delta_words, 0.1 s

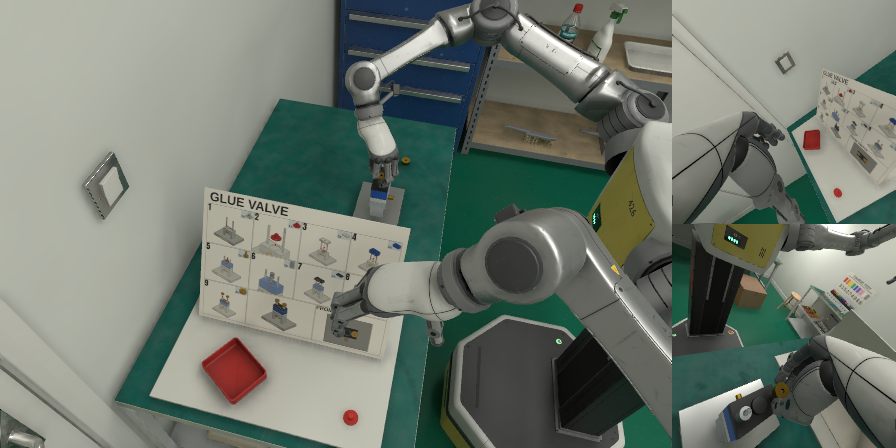R 128 805 834, 0 100 0, 38 0 -93, 19, tips 16 32 134, 26 67 135, 7 68 135, -11 44 71. L 82 549 297, 0 100 0, 97 0 -23, 104, tips 9 10 133, 25 -112 135, 7 -113 135, -11 -113 131. Base. Camera 963, 2 77 64, 100 -2 0

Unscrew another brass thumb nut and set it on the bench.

R left 1 away 1 ccw 25 close 17t502523492i498490496m499488496r500500497 L right 0 B500500500
